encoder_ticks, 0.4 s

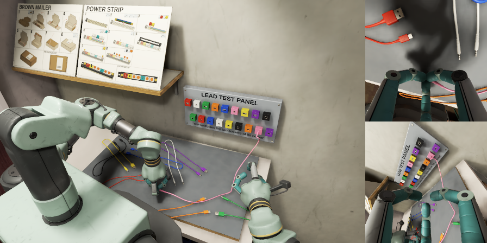R joints 65 67 -91 133 -16 -42 -70, 522 -174 184, 84 53 -12, -10 -6 -99, 19, tips 0 -17 133, 15 9 132, -16 9 133. L joints 88 36 -103 124 -128 94 35, 389 135 33, 0 0 -100, 90 -44 0, 0, tips 0 8 132, 7 -4 132, -7 -5 132. Torso joints 324. Base. Camera -73 -357 799, 66 50 -56, 57 -82 -6
2793,2809,1009,3562,1866,1572,1246,19,0,-17,133,15,9,132,-16,9,133,3047,2457,871,3462,587,3119,2448,0,0,8,132,7,-4,132,-7,-5,132,324,0,0,2048

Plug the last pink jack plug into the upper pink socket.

2793,2809,1008,3562,1866,1572,1246,19,0,-17,133,15,9,132,-16,9,133,3123,2365,904,3329,711,3119,2201,0,0,5,130,2,-2,129,-3,-2,129,325,0,0,2048
